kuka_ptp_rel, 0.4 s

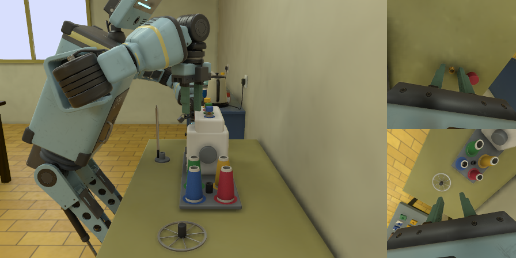R joints 130 76 -79 115 -76 111 -98, 398 -401 343, 0 -1 -100, 65 76 0, 38. L joints 98 58 -101 112 -110 70 -116, 424 288 15, 0 0 -100, -9 100 0, 30. Torso joints 413. Base. Camera 395 -1240 517, 1 96 -27, 100 -1 0

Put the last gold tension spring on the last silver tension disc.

L: PTP_REL {A1 0.02, A2 -0.03, A3 0.01, A4 -0.01, A5 0.03, A6 0.05, A7 0.02}
L: GRIP(0.5)
